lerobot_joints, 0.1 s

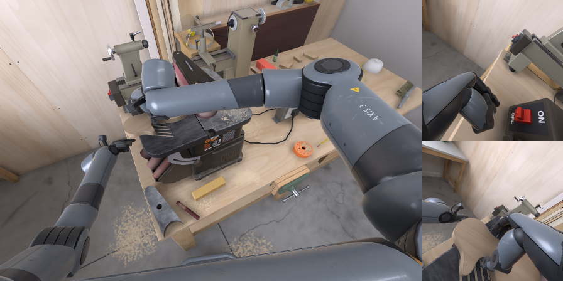R joints 79 27 -84 91 52 -52 56, 582 149 1110, -1 1 -100, 78 62 0, 48, tips 17 12 124, 26 78 125, 6 76 124, -14 43 56. L joints 19 17 -4 53 51 -25 58, 676 297 849, 51 -74 -43, -59 -67 45, 0, tips 23 -44 81, 24 -48 124, 6 -44 75, -13 -40 67. Torso joints 836. Base. Head -7 54. Camera 121 -7 1580, 58 -7 -81, -12 -99 0
{"right_j1.pos": 79.1, "right_j2.pos": 26.9, "right_j3.pos": -83.9, "right_j4.pos": 91.5, "right_j5.pos": 52.1, "right_j6.pos": -52.2, "right_j7.pos": 55.8, "right_grip.pos": 50, "right_thumb_x.pos": 16.8, "right_thumb_y.pos": 11.9, "right_thumb_z.pos": 123.7, "right_index_x.pos": 26.3, "right_index_y.pos": 77.6, "right_index_z.pos": 124.6, "right_middle_x.pos": 5.6, "right_middle_y.pos": 76.3, "right_middle_z.pos": 124.1, "right_ring_x.pos": -13.6, "right_ring_y.pos": 42.9, "right_ring_z.pos": 56.0, "left_j1.pos": 19.5, "left_j2.pos": 16.7, "left_j3.pos": -3.5, "left_j4.pos": 53.1, "left_j5.pos": 50.9, "left_j6.pos": -24.8, "left_j7.pos": 57.6, "left_grip.pos": 0, "left_thumb_x.pos": 23.2, "left_thumb_y.pos": -44.0, "left_thumb_z.pos": 80.6, "left_index_x.pos": 23.5, "left_index_y.pos": -47.6, "left_index_z.pos": 124.0, "left_middle_x.pos": 5.6, "left_middle_y.pos": -43.8, "left_middle_z.pos": 75.0, "left_ring_x.pos": -13.1, "left_ring_y.pos": -39.8, "left_ring_z.pos": 67.0, "t1.pos": 835.8, "forward.pos": 0.0, "left.pos": 0.0, "turn_left.pos": 0.0, "pan.pos": -6.8, "tilt.pos": 54.5}

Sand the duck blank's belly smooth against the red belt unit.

{"right_j1.pos": 79.2, "right_j2.pos": 26.5, "right_j3.pos": -83.8, "right_j4.pos": 90.5, "right_j5.pos": 52.1, "right_j6.pos": -52.9, "right_j7.pos": 56.4, "right_grip.pos": 35, "right_thumb_x.pos": 18.2, "right_thumb_y.pos": 54.3, "right_thumb_z.pos": 110.9, "right_index_x.pos": 25.4, "right_index_y.pos": 60.2, "right_index_z.pos": 121.5, "right_middle_x.pos": 5.6, "right_middle_y.pos": 51.6, "right_middle_z.pos": 114.9, "right_ring_x.pos": -13.5, "right_ring_y.pos": 43.0, "right_ring_z.pos": 56.0, "left_j1.pos": 19.6, "left_j2.pos": 16.7, "left_j3.pos": -3.6, "left_j4.pos": 52.8, "left_j5.pos": 50.8, "left_j6.pos": -24.7, "left_j7.pos": 57.6, "left_grip.pos": 0, "left_thumb_x.pos": 23.3, "left_thumb_y.pos": -44.5, "left_thumb_z.pos": 80.7, "left_index_x.pos": 23.3, "left_index_y.pos": -46.8, "left_index_z.pos": 123.4, "left_middle_x.pos": 5.6, "left_middle_y.pos": -43.8, "left_middle_z.pos": 74.9, "left_ring_x.pos": -13.0, "left_ring_y.pos": -39.8, "left_ring_z.pos": 67.0, "t1.pos": 835.8, "forward.pos": 0.0, "left.pos": 0.0, "turn_left.pos": 0.0, "pan.pos": -6.7, "tilt.pos": 54.4}
